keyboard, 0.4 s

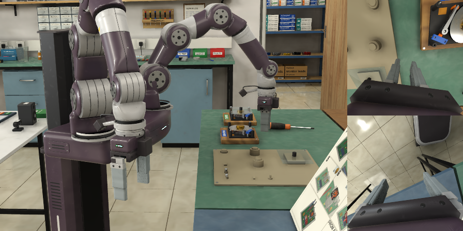R -101 390 965, 0 100 0, 41 0 91, 94. L 338 450 1675, 0 100 1, 35 -1 94, 29. Base. Camera 529, 0 23 97, 100 2 0

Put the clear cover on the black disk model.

L> d35 f7 s81 q6 x3
